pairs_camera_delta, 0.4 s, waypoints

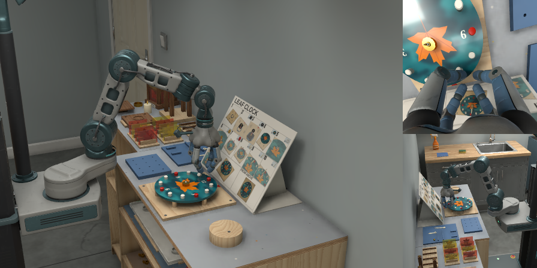R 12 117 1874, 0 93 38, 58 -31 76, 27, tips 0 -23 158, 22 0 158, 0 22 158, -22 0 158. Base. Camera 871, 0 -93 -38

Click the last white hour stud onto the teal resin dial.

position x=+3 y=-4 z=+3 rotation rx=+0.0 ry=-0.1 rz=-0.1 grip=-1 thumb thumb_x=+0 thumb_y=+0 thumb_z=+0 index index_x=+0 index_y=+0 index_z=+0 middle middle_x=+0 middle_y=+0 middle_z=+0 ring ring_x=+0 ring_y=+0 ring_z=+0 | base forward=+0 left=+0 turn_left=+0.0
